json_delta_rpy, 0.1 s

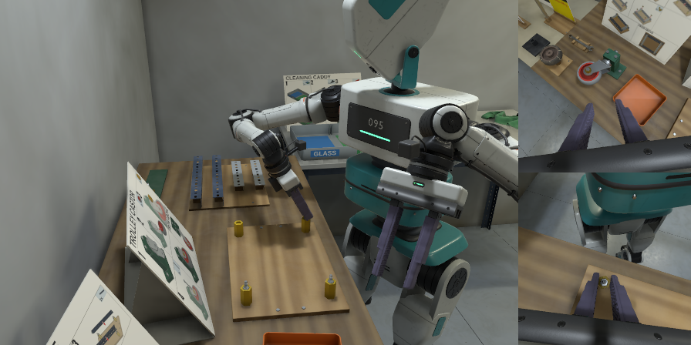R 248 -144 74, -44 15 -89, 34 94 0, 22. L 504 364 270, 48 13 -87, 26 -97 0, 43. Base. Camera 1032 738 728, -52 -75 -41, -82 58 -2

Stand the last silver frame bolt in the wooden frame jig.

{"right": {"position": {"x": 2.7, "y": -1.4, "z": 13.8}, "rotation": {"roll": 0.0, "pitch": 0.1, "yaw": -0.5}, "grip": 0.25}}
